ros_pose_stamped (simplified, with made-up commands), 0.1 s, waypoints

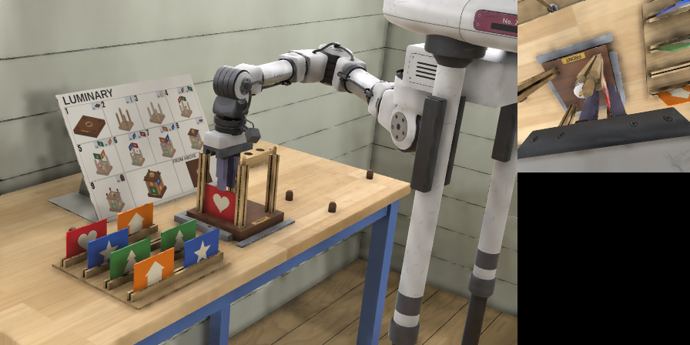R 554 246 953, -1 1 -100, -8 100 1, 19. Base. Camera -516 1288 1509, 64 -69 -33, -71 -70 7
pose: {position: {x: 0.5538, y: 0.2462, z: 0.9527}, orientation: {x: 0.041, y: -0.999, z: -0.003, w: 0.003}}
gripper: {position: 0.0185}
base: {forward: 0.0000, left: 0.0000, turn_left: 0.000}

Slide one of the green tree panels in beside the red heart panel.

pose: {position: {x: 0.5533, y: 0.2522, z: 0.9844}, orientation: {x: -0.067, y: -0.998, z: -0.003, w: 0.002}}
gripper: {position: 0.0299}
base: {forward: -0.0004, left: -0.0003, turn_left: 0.000}
